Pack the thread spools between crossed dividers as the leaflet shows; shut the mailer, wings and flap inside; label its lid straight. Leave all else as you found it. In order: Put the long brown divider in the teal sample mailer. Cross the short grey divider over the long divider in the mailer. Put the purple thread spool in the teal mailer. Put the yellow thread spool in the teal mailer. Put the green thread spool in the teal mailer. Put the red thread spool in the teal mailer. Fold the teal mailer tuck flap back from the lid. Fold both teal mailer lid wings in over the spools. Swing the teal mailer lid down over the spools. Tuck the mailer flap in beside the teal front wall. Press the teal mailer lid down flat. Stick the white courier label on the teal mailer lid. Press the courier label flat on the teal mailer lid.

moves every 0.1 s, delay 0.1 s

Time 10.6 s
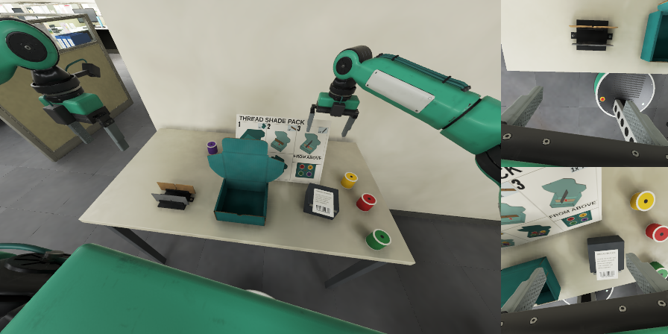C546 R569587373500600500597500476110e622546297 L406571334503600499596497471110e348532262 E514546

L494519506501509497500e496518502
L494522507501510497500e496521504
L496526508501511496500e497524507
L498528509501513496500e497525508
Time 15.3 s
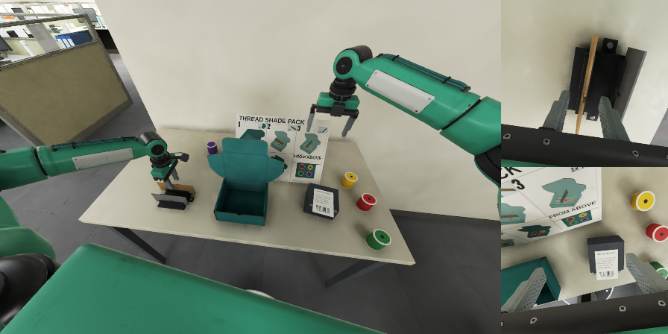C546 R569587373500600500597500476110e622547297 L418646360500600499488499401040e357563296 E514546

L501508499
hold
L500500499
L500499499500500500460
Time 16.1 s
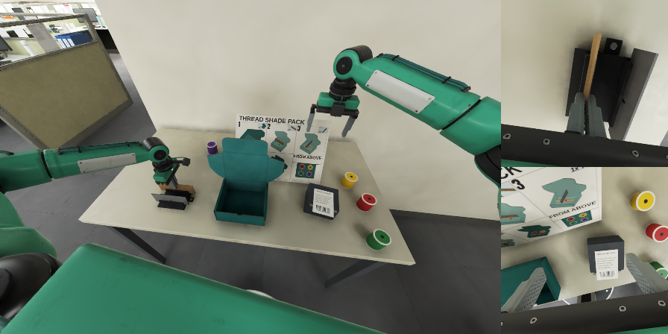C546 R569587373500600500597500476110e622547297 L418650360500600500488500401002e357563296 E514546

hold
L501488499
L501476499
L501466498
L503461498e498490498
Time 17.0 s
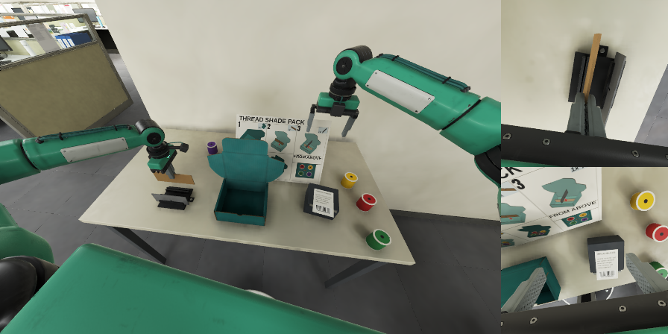C546 R569586373500600500597500476110e622547297 L426628357500600500488500401002e357558297 E514546

L549498482
L550499483500499500500
L550499484
L550499485e531500535
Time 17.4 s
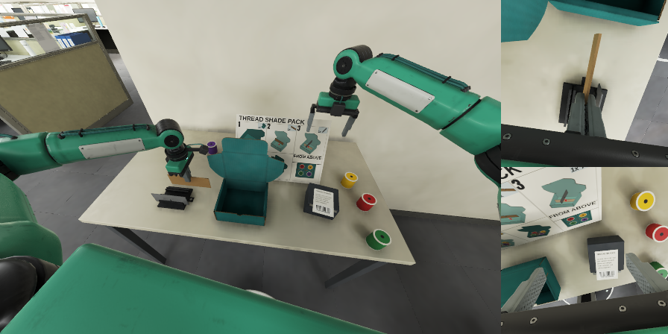C546 R569586373500600500597500476110e622547297 L447627350499600500489500401002e366559309 E514546

L550498488
L551498489
L551499489
L551499490e543503532
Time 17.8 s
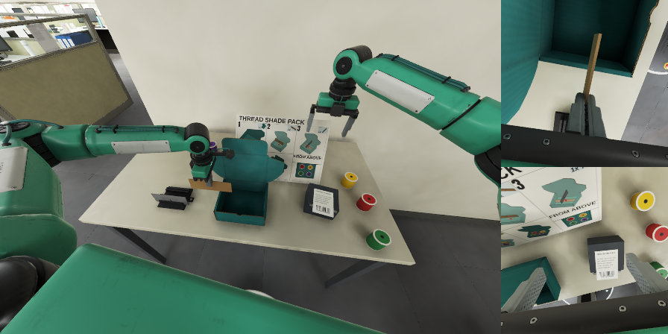C546 R569587373500600500597500476110e622547297 L468627345499600500489500401002e382560324 E514546

L550499490e543502529
L546500491e543502525
L538502495e535503519
L527505500e528505513
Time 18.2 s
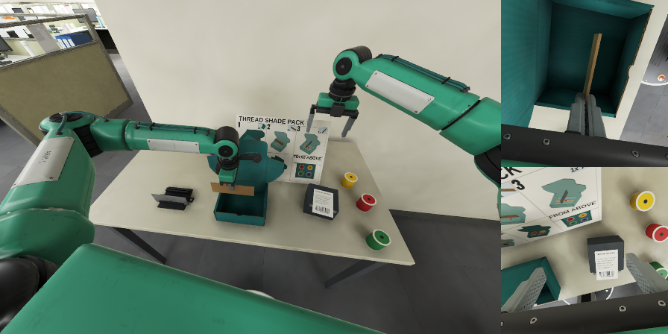C546 R569587373500600500597500476110e621547297 L489628342499600500489500401002e399561335 E514546

L515507504
L504507505
L500504502
hold
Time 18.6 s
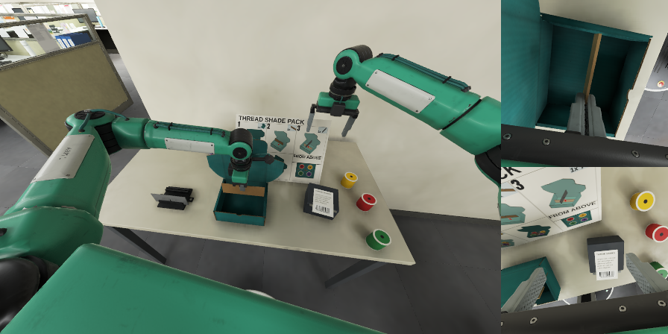C546 R569587373500600500597500476110e621547297 L494630343499600500489500401002e403562337 E514546

L500499499
hold
hold
hold
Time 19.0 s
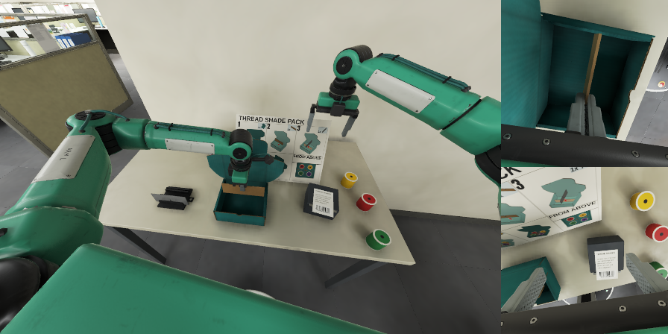C546 R569586373500600500597500476110e621547297 L494631344499600501489500401002e403562337 E514546

L499499499
hold
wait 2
L499509499
L499520499500501500500
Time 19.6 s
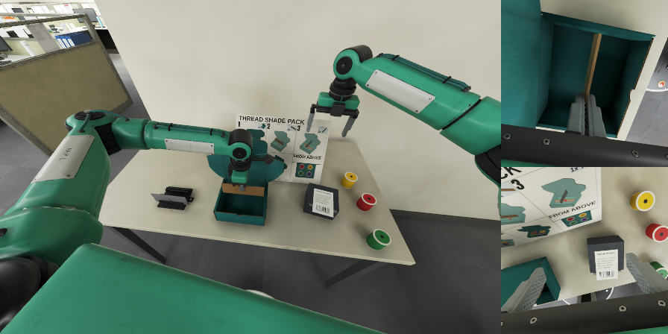C546 R569586373500600500597500476110e621547297 L494631344499600501489501401002e403563336 E514546

L499526500
L500528500
L500527499
L500524498
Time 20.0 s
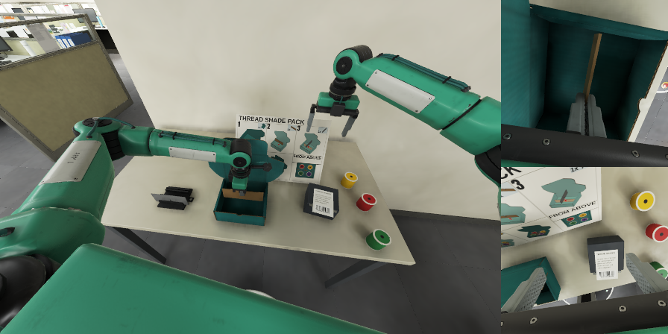C546 R569587373500600500597500476110e621547297 L494641344499600500488500401002e403568336 E514546

L500517498e503508500
L500512499e503503501
L500506499
L500503499500500500510
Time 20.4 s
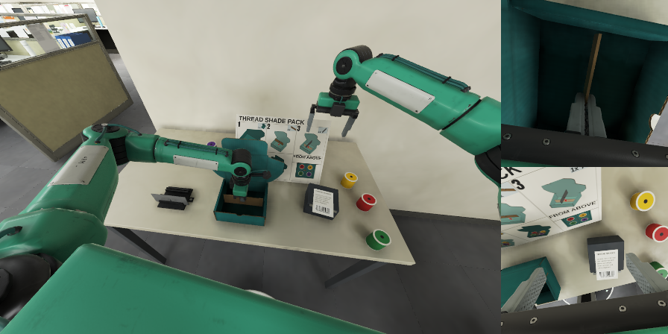C546 R569586373500600500597500476110e621547297 L494650344499600500488500401002e405572336 E514546

L500500499500500500506
hold
hold
hold
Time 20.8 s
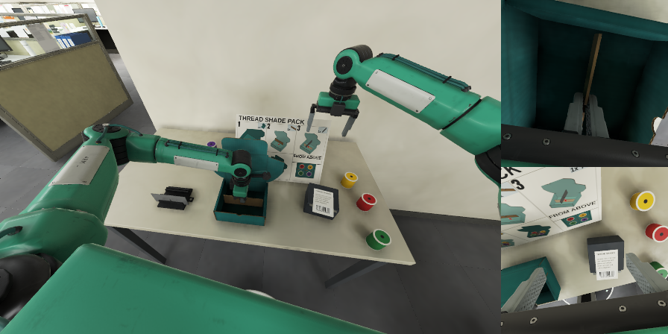C546 R569586373500600500597500476110e621547297 L494651344499600500488500401006e405572336 E514546

hold
L500493499
L500486499
L500483499
L499482499
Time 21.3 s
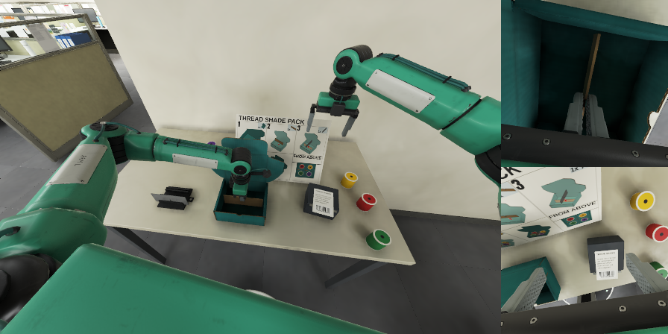C546 R569586373500600500597500476110e621547297 L494646344499600500488500401006e404570336 E514546

L497474499
L491468499
L473477500
L455491500500500500534
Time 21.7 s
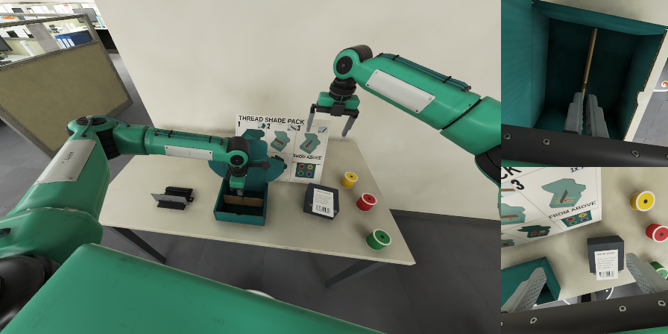C546 R569586373500600500597500476110e621547297 L488635344499600501488500401006e397565334 E514546

L446499500e454494473
L444502500e456493470
L446503501
L447502501
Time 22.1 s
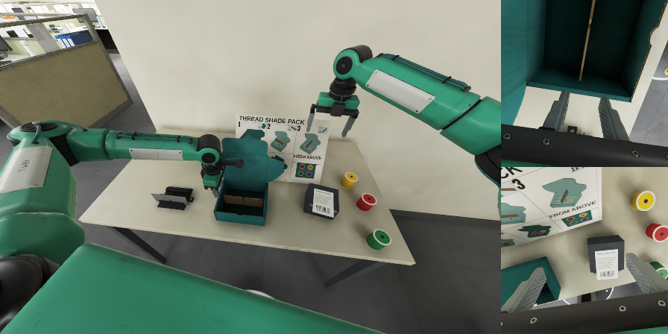C546 R569587373500600500597500476110e622547297 L465636344500600500488500401040e377563320 E514546

L446502500
L446502500
L445502500
L446502500
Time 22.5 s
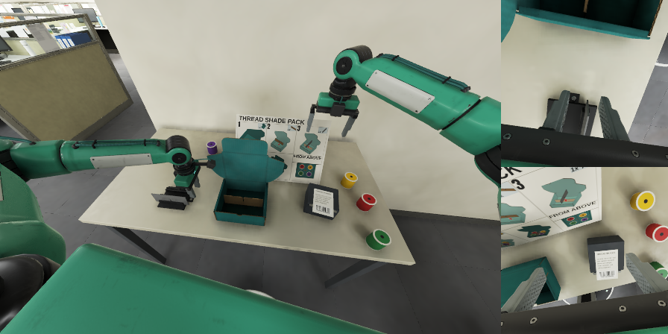C546 R569587373500600500597500476110e622547297 L441638345500600500488500401040e361562302 E514546

L448502500
L450502501
L456501500
L464500500
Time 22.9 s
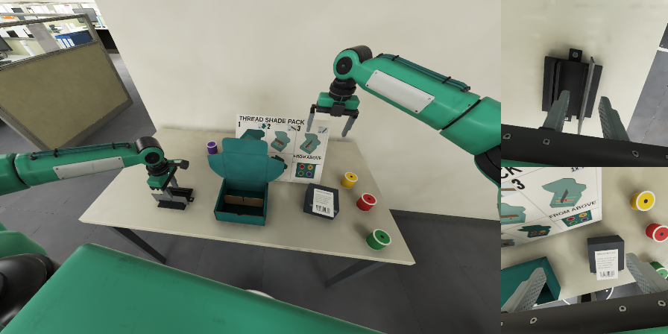C546 R569587373500600500597500476110e622547297 L419639345500600500488500401040e352560285 E514546

L475500500
L485500499
L494499499
hold
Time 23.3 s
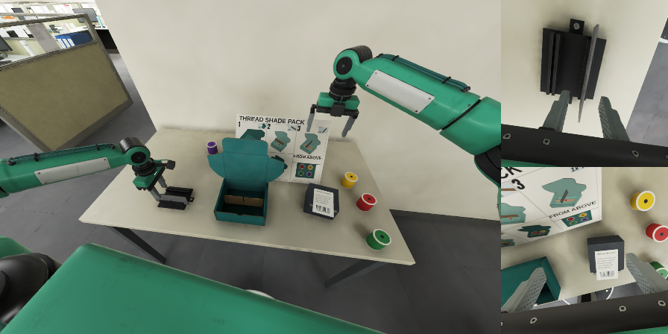C546 R569587373500600500597500476110e622547297 L411639345500600500488500401040e350560280 E514546

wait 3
L501499499
L502499499
hold
hold
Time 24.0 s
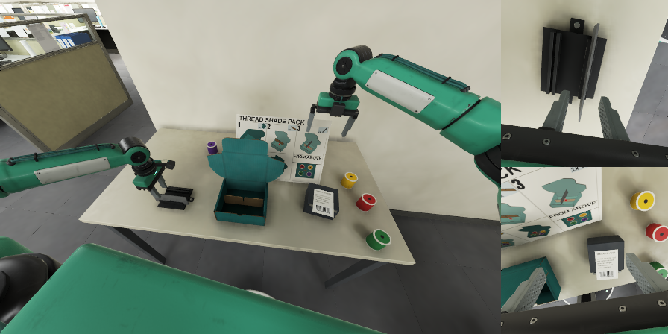C546 R569587373500600500597500476110e622547297 L412639346500600500488500401040e350560280 E514546

hold
L500507498499499501500
L500516498
L500519499
L501517500
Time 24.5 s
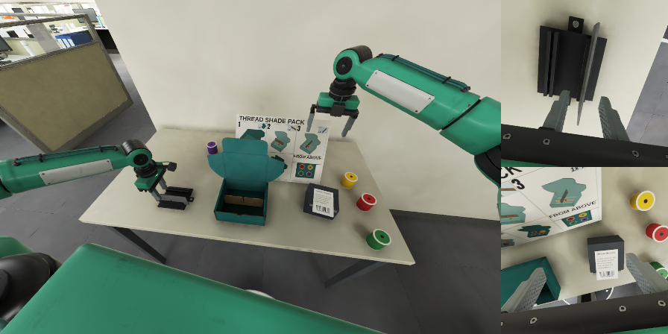C546 R569587373500600500597500476110e622547297 L412644345499600499489499401040e350561282 E514546

L501513499
L500508498
L500503498
L501500499
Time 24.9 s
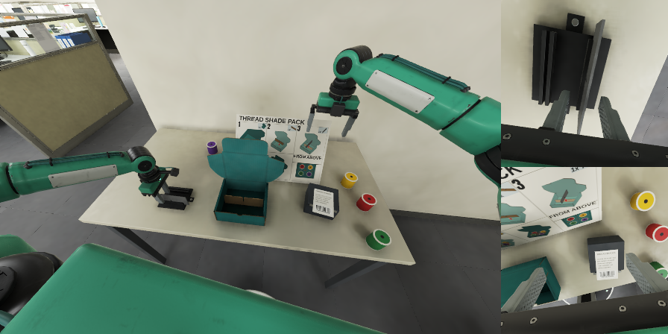C546 R569587373500600500597500476110e622547297 L412649345499600499489499401040e351561283 E514546

hold
L501499499501500500460
hold
L500499498500500500500
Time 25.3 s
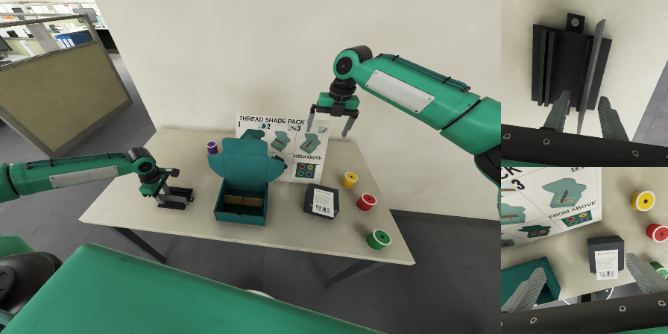C546 R569587373500600500597500476110e622547297 L412650345499600500489500401028e351561283 E514546

hold
hold
hold
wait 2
L501488499
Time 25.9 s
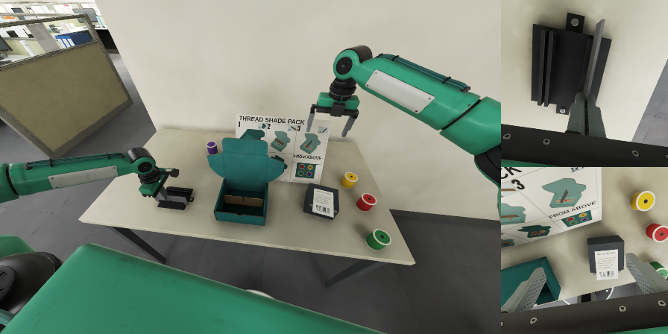C546 R569587373500600500597500476110e622547297 L412650345500600500489500401002e351561283 E514546

L501476499
L501466499
L502461499500499500500
L511462498500495500500
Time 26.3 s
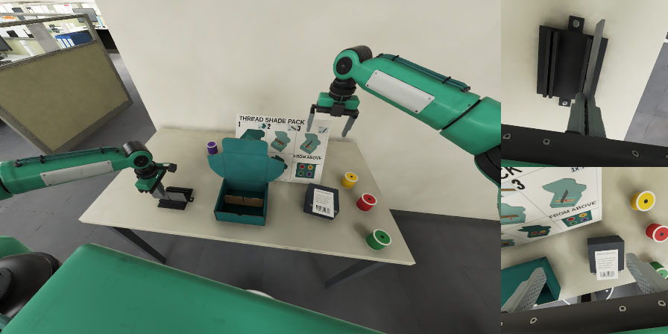C546 R569587373500600500597500476110e622547297 L412639345500600500489500401002e349559280 E514546

L520468498500490500500
L528481497500485500500e507497520
L532492497500483500500e511498526
L534498496500483500500e512499527
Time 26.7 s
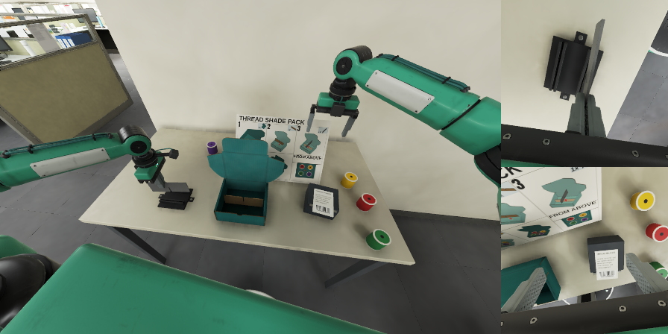C546 R569587373500600500597500476110e622547297 L421628345499600500507500400002e352559286 E514546

L533499496500482500500
L534499496500482500500
L534499495500482500500
L533499495500482500500
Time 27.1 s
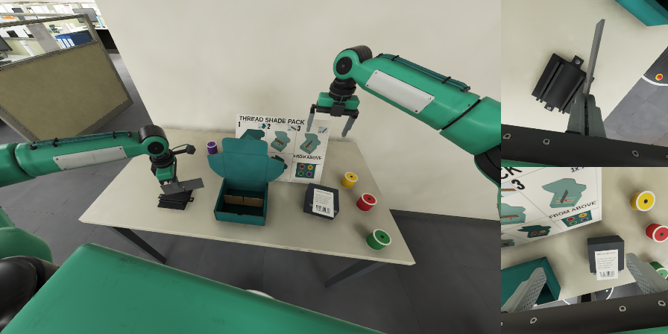C546 R569587373500600500597500476110e622547297 L435628343499600499533500406002e358559297 E514546

L533498496500482499500
L534498496500482499500
L534499496500482500500e523500529
L533499496500483500500
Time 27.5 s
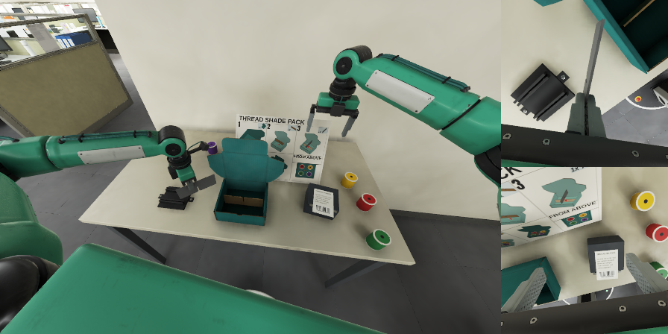C546 R569587373500600500597500476110e622547297 L449628342499600499558500418002e366559309 E514546

L533498496500482500500
L533499496500482500500
L533499496501482500500
L534499496501482500500
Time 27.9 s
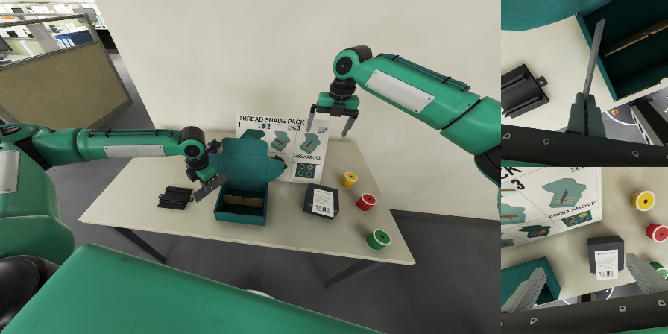C546 R569587373500600500597500476110e622547297 L463628341499600499577500437002e376561320 E514546

L534499496500482499500e529500523
L533499496500482499500
L533498496500482500500
L533499495500483500500
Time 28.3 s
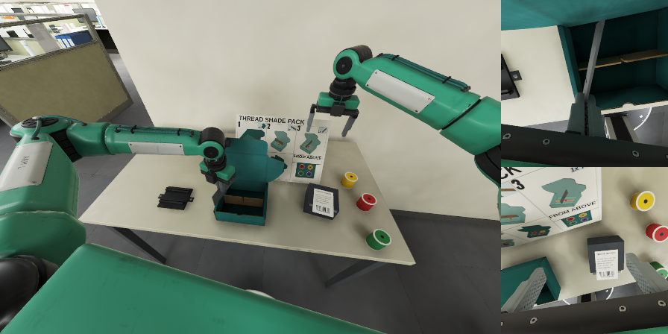C546 R569586373500600500597500476110e622547297 L478627340499600500592501460002e389561329 E514546

L532499496500483500500
L529501496500484500500
L524503497500487500500
L514507498501493499500
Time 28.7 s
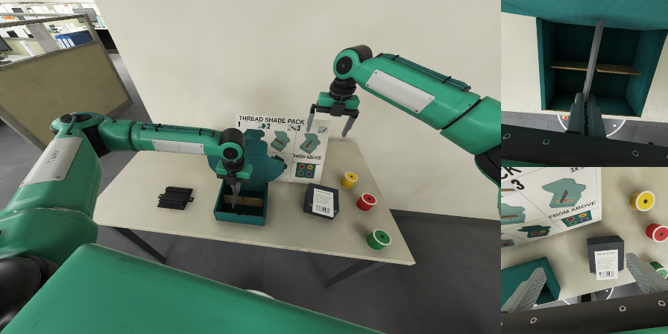C546 R569586373500600500597500476110e621547297 L491628339499600499599501484002e401563335 E514546

L505508498
L500505498500499500500
hold
hold
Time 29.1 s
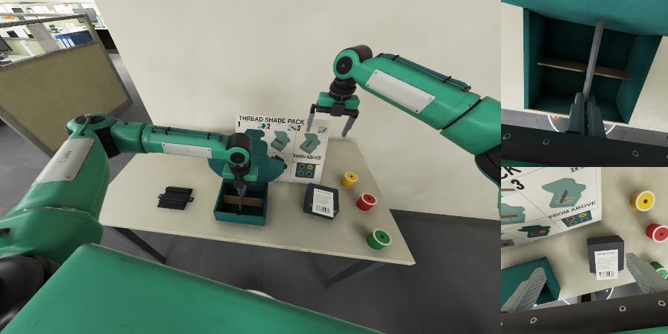C546 R569586373500600500597500476110e622547297 L494631338499600500599501489002e402565336 E514546

hold
hold
L499500500
hold
L499499499
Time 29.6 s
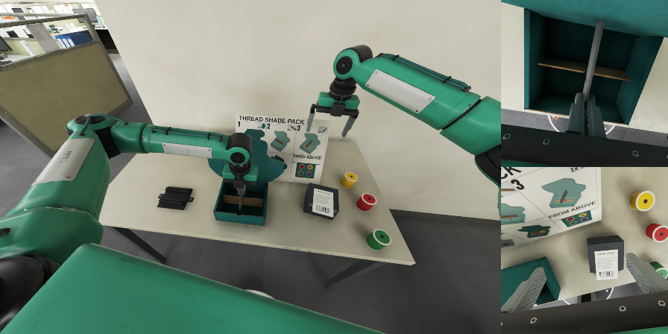C546 R569586373500600500597500476110e621547297 L493631339499600500599501489002e402565336 E514546

hold
hold
hold
L501506499500501500500
L501512498
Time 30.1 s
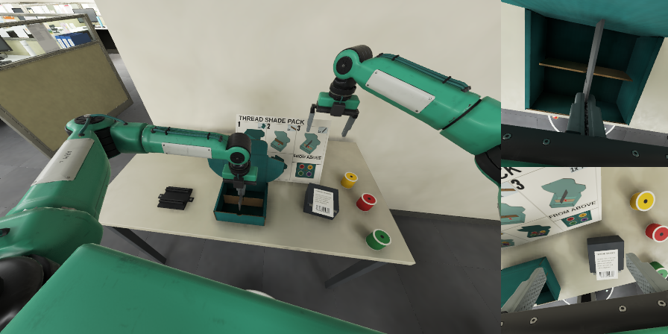C546 R569586373500600500597500476110e621547297 L493631339499600500599501488002e401565336 E514546

L500513498e501505500
L500512498e500504500
L500512499e502504501
L500512499e501508500
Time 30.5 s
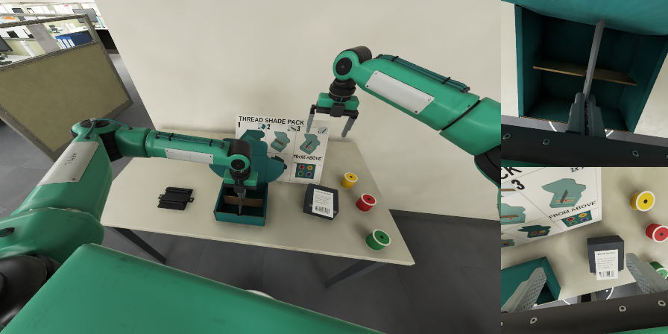C546 R569587373500600500597500476110e622547297 L493638338499600499599501488002e402567336 E514546

L501510499e501507500
L500511499
L500512499
L500512499
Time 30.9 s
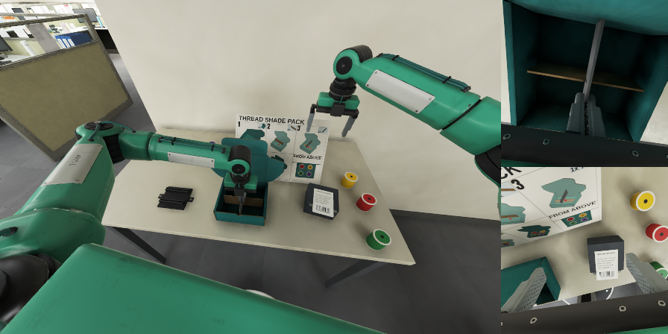C546 R569586373500600500597500476110e621547297 L493643338499600499599501488002e403570336 E514546

L500512499
L500512499501500499500
L500511498
L500509499
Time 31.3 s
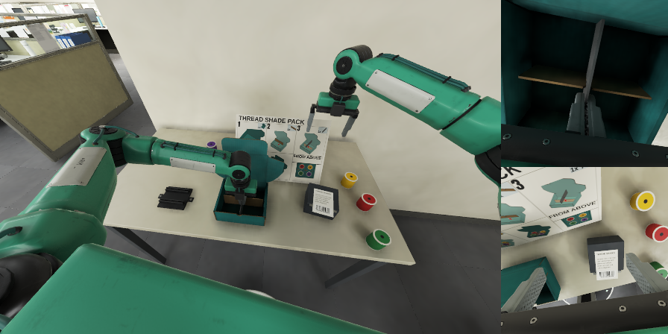C546 R569586373500600500597500476110e621547297 L493649338500600500599500488002e403574335 E514546

L500506499
L500503499500500500510
L500501499500500500507
hold
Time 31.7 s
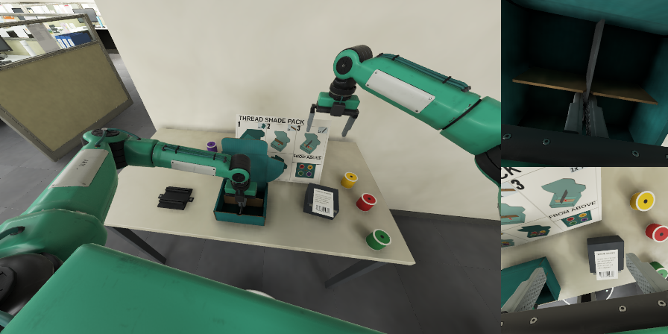C546 R569586373500600500597500476110e621547297 L493651338500600500599500488008e403575335 E514546

hold
hold
hold
hold
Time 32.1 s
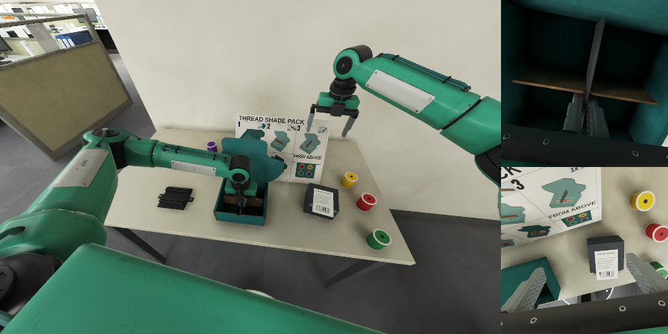C546 R569586373500600500597500476110e621547297 L493651338500600500599500488008e403575335 E514546

L500489499
L500478499
L500469499e499483502
L498464500e497481501
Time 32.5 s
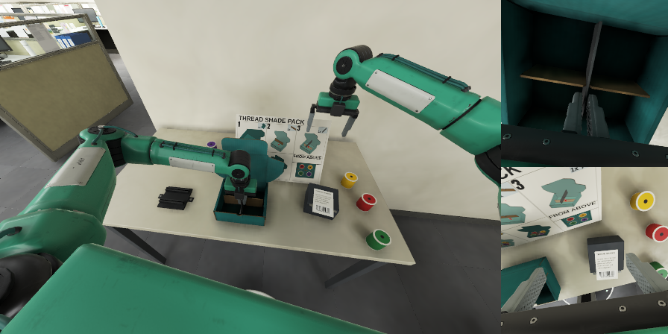C546 R569587373500600500597500476110e621547297 L493645338500600500599500488008e402573335 E514546

L485465506501501500500e485481495
L470470513501502500500e472481488
L461474517501503500500
L456476519502503499540
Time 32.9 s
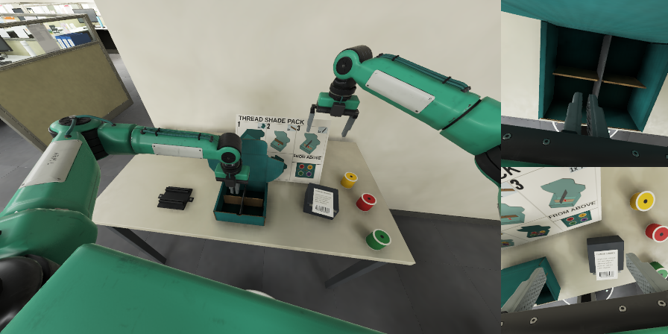C546 R569586373500600500597500476110e621547297 L482629343500600501599500485008e391562330 E514546

L455478520503503499540
L456478520502503500540
L457478520502502500534
L456478520503502500500e471491474
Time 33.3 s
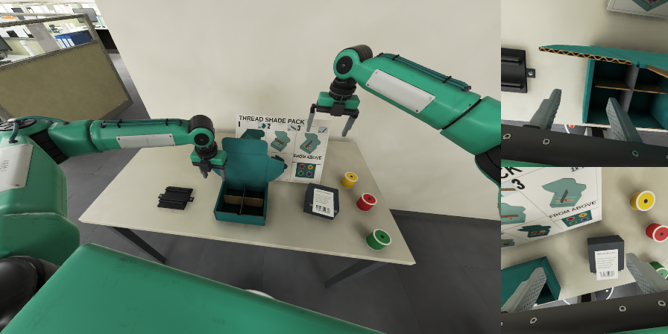C546 R569586373500600500597500476110e622547297 L463620352502600505598499481078e375558318 E514546

L455478520503503500500e474491473
L457479521502503500500e479494477
L466488528502503500500e489496487
L477498537503503500500
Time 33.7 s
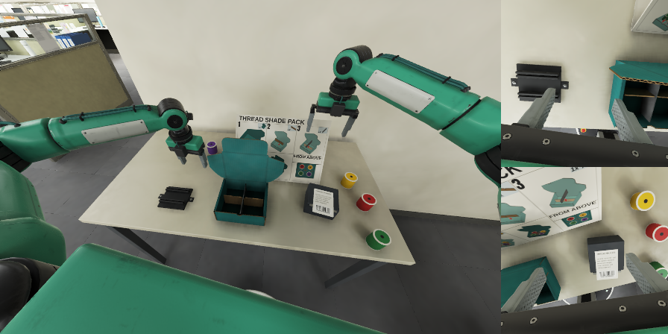C546 R569586373500600500597500476110e622547297 L445612363504600508597498476078e365555308 E514546

L490509544503503500500
L500517547503503500500
L505521547503503500500
L506521548503503500500
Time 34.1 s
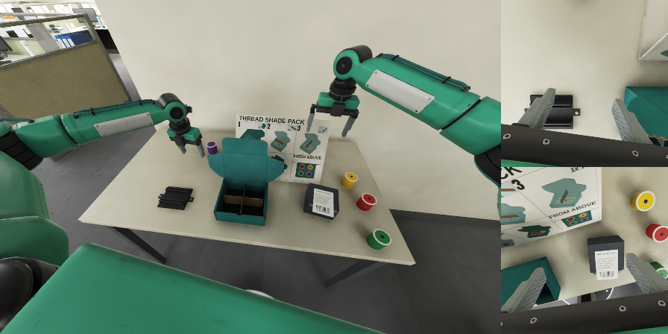C546 R569587373500600500597500476110e622547297 L443619383505599511596499472078e371558314 E514546

L506521548503502499500e528508526
L506521548503502499500e529508524
L506521548504503500500e532511525
L506522548504503500500e535512525
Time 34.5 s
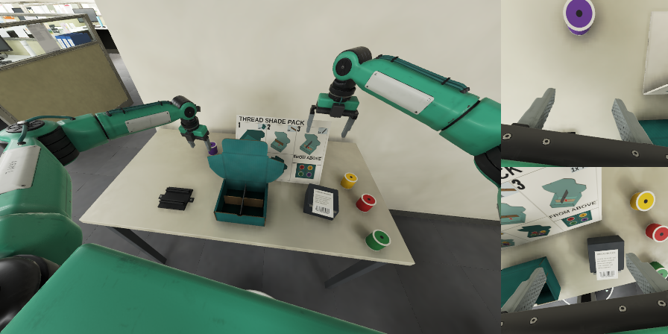C546 R569587373500600500597500476110e622547297 L444629405506599514595499468078e383562325 E514546

L506521548503502500500
L506518546503502500500
L506517538503502500500
L505514530503502500500
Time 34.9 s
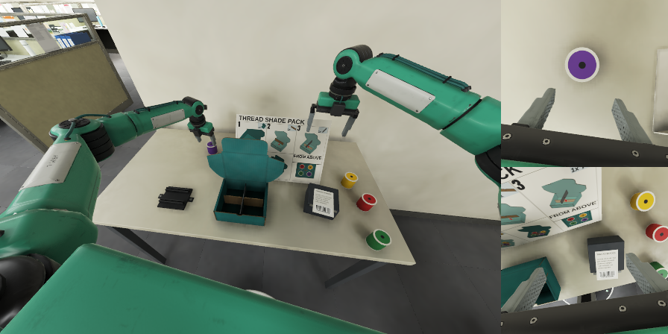C546 R569586373500600500597500476110e622547297 L446636423507598516594499465078e395566332 E514546

L504509520
L503505512502501500500
L503502505
hold
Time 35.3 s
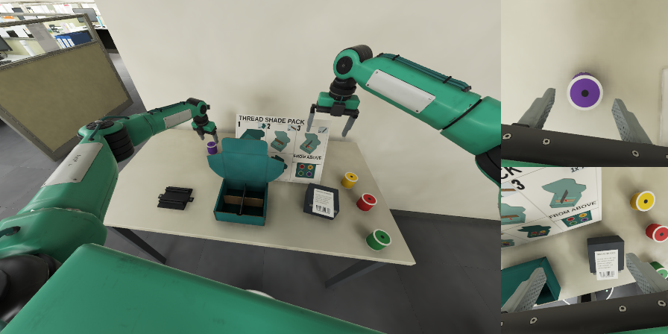C546 R569586373500600500597500476110e622547297 L447640432508598519593500462078e405570336 E514546

hold
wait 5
L501498498
hold
hold
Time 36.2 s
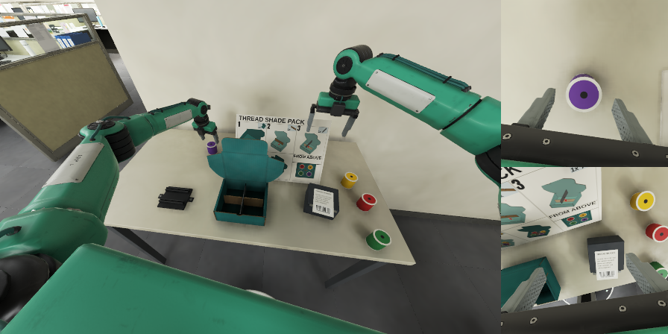C546 R569586373500600500597500476110e622547297 L447640432508598519593500463078e405570337 E514546

hold
L500506499
L500513500500499500500
L501516499
L501514499
